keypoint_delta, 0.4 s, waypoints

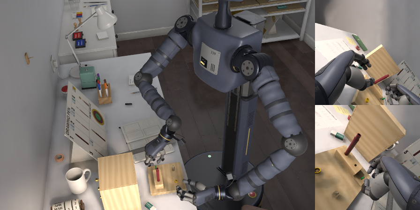R -90 1220 1094, -7 100 -3, -87 -7 -49, 7, tips 17 31 106, 18 63 107, 6 43 74, -10 41 66, -22 39 60. L 28 1169 926, -81 0 59, 59 0 81, 30, tips 15 -24 124, 24 -69 125, 6 -69 125, -10 -40 66, -22 -39 60. Base. Camera 1268, -4 62 78, 100 6 0

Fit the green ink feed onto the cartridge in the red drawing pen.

R500518498507501501500501497t500499501i500500500m500500500r500500500l500500500 L500500500503500504497500496t500500500i500500500m501500501r500500500l500500500 B500500500
